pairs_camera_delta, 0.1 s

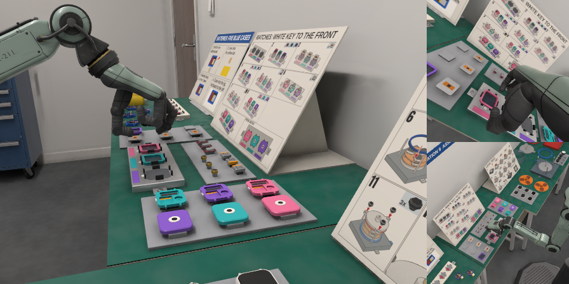R -150 -12 765, 2 96 29, 97 -9 23, 29, tips 22 23 129, 22 89 130, 8 52 86, -13 49 74. Camera 1050, -3 -96 -28

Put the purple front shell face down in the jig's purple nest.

position x=-19 y=-17 z=+44 rotation rx=+0.4 ry=+0.6 rz=-0.2 grip=+1 thumb thumb_x=+0 thumb_y=-1 thumb_z=+0 index index_x=+0 index_y=+0 index_z=+0 middle middle_x=+0 middle_y=+0 middle_z=+3 ring ring_x=+0 ring_y=-1 ring_z=+4
